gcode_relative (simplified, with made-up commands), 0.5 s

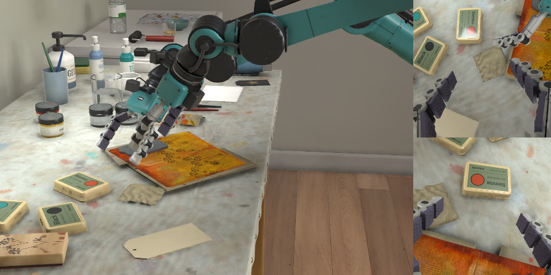R 864 -73 60, 49 47 -73, 69 -73 0, 116. L 771 41 145, 47 -25 -85, -46 -89 0, 91. Camera 608 1341 608, 4 -94 -34, -100 -4 -1

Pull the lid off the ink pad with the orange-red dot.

T1 G91 G1 X30.2 Y22.7 Z-7.3 A2.5 B-2.8 C3.8 S116.0
T2 G91 G1 X32.3 Y-15.1 Z0.3 A-1.8 B-3.3 C-3.2 S88.3
